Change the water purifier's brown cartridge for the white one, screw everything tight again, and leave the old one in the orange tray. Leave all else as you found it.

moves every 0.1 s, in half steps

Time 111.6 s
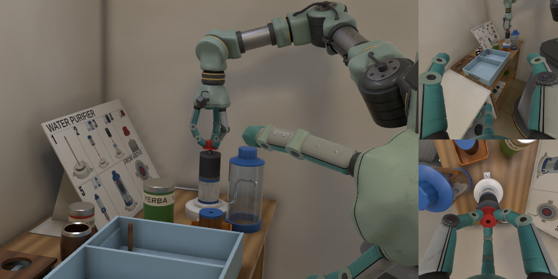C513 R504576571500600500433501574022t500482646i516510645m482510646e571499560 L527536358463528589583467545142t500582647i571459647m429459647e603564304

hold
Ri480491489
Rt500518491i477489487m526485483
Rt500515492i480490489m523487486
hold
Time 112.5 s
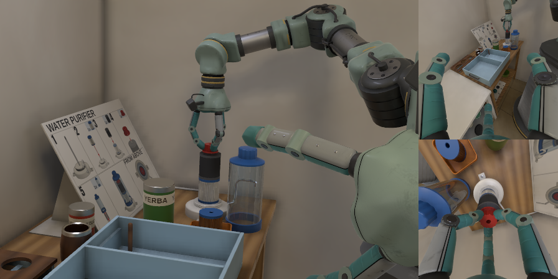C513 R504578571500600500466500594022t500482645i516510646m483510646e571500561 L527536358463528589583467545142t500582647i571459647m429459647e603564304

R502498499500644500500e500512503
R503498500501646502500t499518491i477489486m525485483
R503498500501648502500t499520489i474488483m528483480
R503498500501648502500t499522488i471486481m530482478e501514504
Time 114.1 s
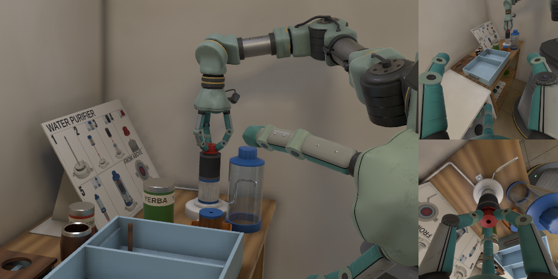C513 R504578572500600500519500402022t500482645i516509646m483510646e573507563 L527536358463528589583467545142t500582647i571459647m429459647e603564304

R503498497500648500500
R503498497500646500500
R503498497500646500500e503518503
R503498497500646500500
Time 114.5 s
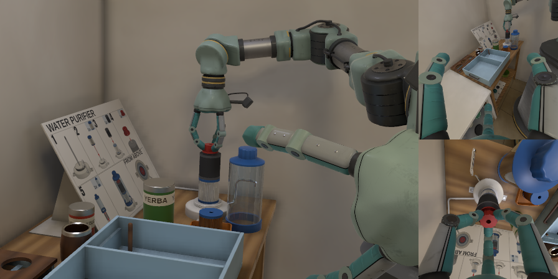C513 R504578572500600500441500419022t500482645i516509646m483510646e573510564 L527536358463528589583467545142t500582647i571459647m429459647e603564304

R503498497500648500500t499522488i471488482m530482478e501526504
R503498497500648500500
R503498497500648500500
R502498499500648500500e498528504
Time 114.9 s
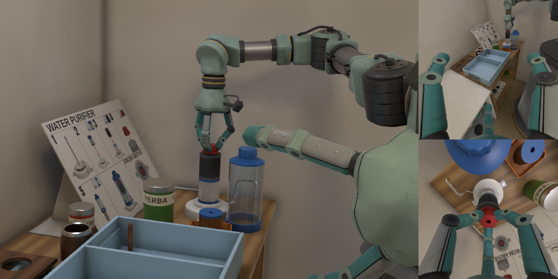C513 R504578571500600499401500488022t500482645i516510646m483510646e574514564 L527536358463528589583467545142t500582647i571459647m429459647e603564304

R502498499500624500500t500511495i484493492m516490491
R502498499500580500500t500499500i500499500m501500500
R502498499500538500500t500498500i501501500m499501500
Rt500498500i502502500m498501500
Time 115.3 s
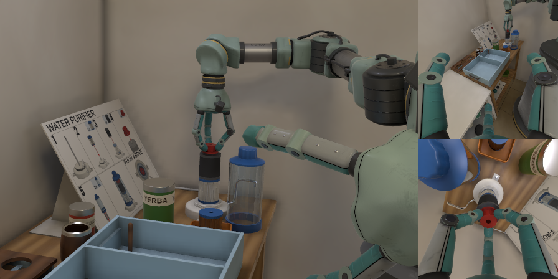C513 R504578571500600500406500533026t500480646i518510646m481511646e574517565 L527536358463528589583467545142t500582647i571459647m429459647e603564304

Rt500497500i502502500m497501500
Rt500494500i505504500m495502500
Rt500494500i506504500m494503500
Rm497502500
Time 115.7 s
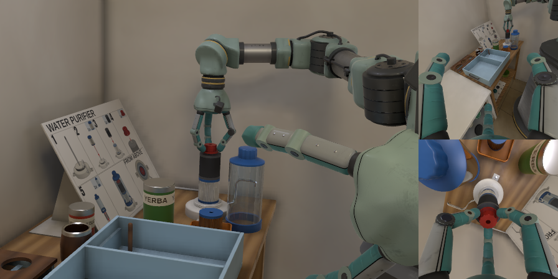C513 R504578571500600499406500534038t500474646i523514646m476514646e574517565 L527536358463528589583467545142t500582647i571459647m429459647e603564304

R504496499500494500500t500498501i502501501
R504496499500456500500
R504496499500414500500
R503498500500380500500
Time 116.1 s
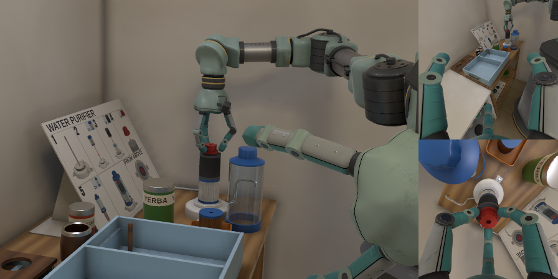C513 R504578571500600499400500507040t500473647i524514647m476514646e574516565 L527536358463528589583467545142t500582647i571459647m429459647e603564304

R502498499500366500500e495482497
R503498500500360500500
R503496500500360500500
R503496500500358500500
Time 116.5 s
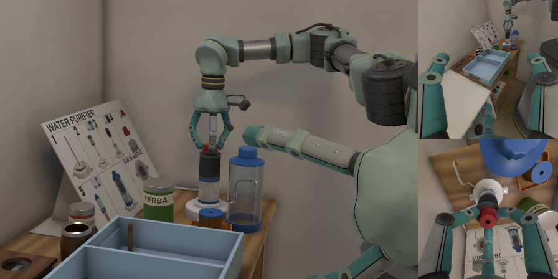C513 R504578571501600500424501435040t500473647i524514647m476514646e573512564 L527536358463528589583467545142t500582647i571459647m429459647e603564304

R503496500500360500500e495486497
R502496499500360500500
R502496499498360501500
R502496499498358501500
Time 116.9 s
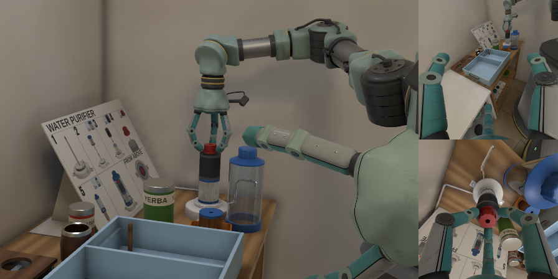C513 R504578571501600500492500400040t500473647i524514647m476514646e573509563 L527536358463528589583467545142t500582647i571459647m429459647e603564304

R503496500498358501500e497488497
R503498500501360502500
R504498499501360502500
R504498499500360500500
